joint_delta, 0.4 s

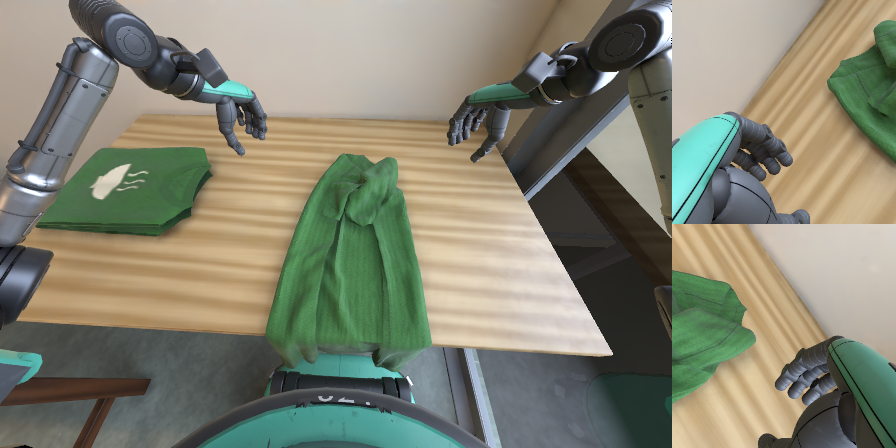R joints 50 46 -19 112 59 -91 9, 533 -227 975, -1 0 -100, 90 43 -1, 42, tips 15 18 124, 21 75 126, 4 76 125, -13 76 122, -28 78 109. L joints 55 48 -28 114 59 -88 16, 532 198 977, 0 0 -100, -91 41 0, 42, tips 15 -18 125, 21 -75 125, 4 -76 126, -12 -76 122, -27 -77 109. Torso joints 211. Base. Head 3 46. Camera 149 4 1248, 57 4 -82, 5 -100 -1

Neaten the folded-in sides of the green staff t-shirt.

R526467473459479517494508t500496500i500504500m500504500r500504500l500504500 L524456471460475513496488t500494500i500506500m500507500r500506500l500507500
